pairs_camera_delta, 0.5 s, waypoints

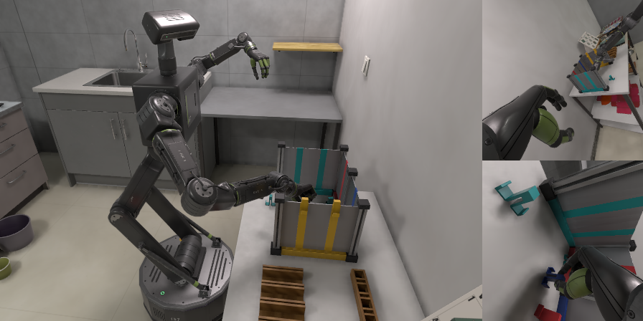R 261 186 1176, 57 80 20, 37 -47 81, 0, tips 15 34 124, 16 56 126, 6 43 72, -10 40 64, -21 39 58. L 98 -421 1536, 19 96 22, -52 -9 85, 44, tips 15 -17 124, 23 -76 125, 6 -76 125, -10 -40 66, -21 -39 60. Base. Camera 793, 0 -87 -50

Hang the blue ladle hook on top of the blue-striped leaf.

R: position x=+4 y=-49 z=-31 rotation rx=+0.1 ry=+12.2 rz=+7.4 grip=-1 thumb thumb_x=+1 thumb_y=+12 thumb_z=-4 index index_x=+2 index_y=-13 index_z=-5 middle middle_x=+0 middle_y=+0 middle_z=-4 ring ring_x=+0 ring_y=+0 ring_z=-4 little little_x=+0 little_y=+1 little_z=-4 | L: position x=+0 y=+0 z=+0 grip=+1 thumb thumb_x=+0 thumb_y=+0 thumb_z=+0 index index_x=+0 index_y=+0 index_z=+0 middle middle_x=+0 middle_y=+0 middle_z=+0 ring ring_x=+0 ring_y=+0 ring_z=+0 little little_x=+0 little_y=+0 little_z=+0 | base forward=+0 left=+0 turn_left=+0.0
